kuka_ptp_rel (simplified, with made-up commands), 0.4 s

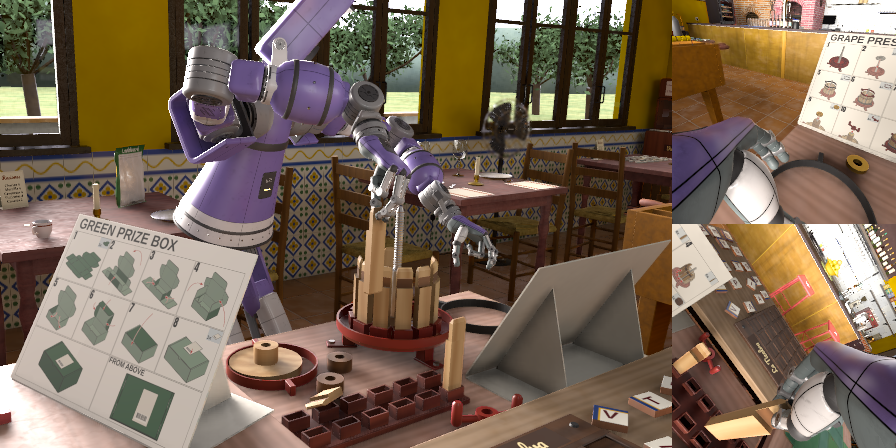R joints 139 48 -119 101 64 -77 60, 565 -290 366, -6 -34 -94, 98 -19 1, 2, tips 15 39 124, 22 56 125, 5 55 125, -10 35 63. L joints 66 74 -81 107 14 -28 121, 503 298 134, 29 -50 -82, -87 -50 0, 68, tips 15 -5 125, 24 -88 125, 6 -88 125, -10 -41 65. Torso joints 475. Base. Camera 1192 -1328 616, -56 80 -22, 82 58 3

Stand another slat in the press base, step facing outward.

R: PTP_REL {A1 1.55, A2 -2.56, A3 3.65, A4 15.41, A5 0.88, A6 -6.25, A7 8.97}
R: GRIP(0.0)
L: PTP_REL {A1 -0.17, A2 -0.13, A3 -0.03, A4 -0.21, A5 -0.13, A6 0.10, A7 0.09}
L: GRIP(68.4)
